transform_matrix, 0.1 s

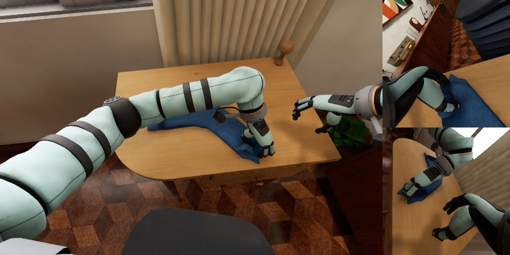R 433 -241 255, -1 0 -100, 62 78 0, 47, tips 13 10 104, 18 69 105, 4 69 105. L 388 -126 167, 2 3 -100, 63 78 4, 46, tips 13 -10 104, 18 -68 106, 3 -68 105. Base. Camera 162 10 651, 48 9 -87, 14 -99 -3
right matrix: -0.785 0.620 -0.008 0.433 0.620 0.785 0.000 -0.241 0.007 -0.005 -1.000 0.255; gripper: 0.047; thumb: 0.013 0.010 0.104; index: 0.018 0.069 0.105; middle: 0.004 0.069 0.105
left matrix: -0.780 0.625 0.025 0.388 0.626 0.780 0.025 -0.126 -0.003 0.035 -0.999 0.167; gripper: 0.046; thumb: 0.013 -0.010 0.104; index: 0.018 -0.068 0.106; middle: 0.003 -0.068 0.105
base: 0.000 0.000 0.000

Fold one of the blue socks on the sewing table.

right matrix: -0.785 0.620 -0.009 0.433 0.620 0.785 0.001 -0.242 0.007 -0.005 -1.000 0.255; thumb: 0.013 0.009 0.104
left matrix: -0.781 0.625 0.026 0.390 0.625 0.780 0.029 -0.123 -0.002 0.039 -0.999 0.165; gripper: 0.039; thumb: 0.013 -0.016 0.104; index: 0.018 -0.063 0.105; middle: 0.003 -0.063 0.105
